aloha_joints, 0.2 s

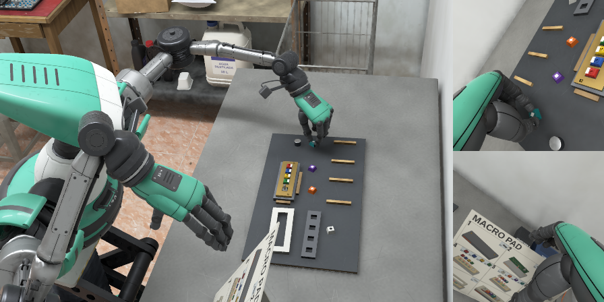R joints 138 54 -62 91 -92 114 -145, 469 -279 387, 0 0 -100, 100 0 0, 96, tips 15 -12 123, 21 106 124, 4 106 125, -13 107 122, -28 104 102. L joints 130 77 -113 95 107 -55 -19, 575 367 43, 0 0 -100, -85 53 0, 1, tips 15 -35 124, 16 -58 126, 7 -44 66, -10 -41 58, -21 -40 53. Torso joints 147. Base. Camera 743 -859 1077, -25 72 -65, 97 24 -10
[2.272, 1.347, -1.980, 1.655, 1.859, -0.962, -0.327, 0.01, 0.015, -0.035, 0.124, 0.016, -0.058, 0.126, 0.007, -0.044, 0.066, -0.010, -0.041, 0.058, -0.021, -0.040, 0.053, 2.403, 0.949, -1.087, 1.586, -1.610, 1.996, -2.522, 1.00, 0.015, -0.012, 0.123, 0.021, 0.106, 0.124, 0.004, 0.106, 0.125, -0.013, 0.107, 0.122, -0.028, 0.104, 0.102, 0.147, 0.000, 0.000, 0.000]

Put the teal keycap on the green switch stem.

[2.310, 1.352, -1.958, 1.712, 1.793, -0.999, -0.190, 0.00, 0.017, -0.049, 0.120, 0.017, -0.046, 0.121, 0.007, -0.044, 0.063, -0.010, -0.042, 0.056, -0.021, -0.040, 0.052, 2.403, 0.950, -1.087, 1.586, -1.610, 1.995, -2.522, 1.00, 0.015, -0.012, 0.123, 0.021, 0.106, 0.124, 0.004, 0.106, 0.125, -0.013, 0.107, 0.122, -0.028, 0.104, 0.102, 0.147, 0.000, 0.000, 0.000]
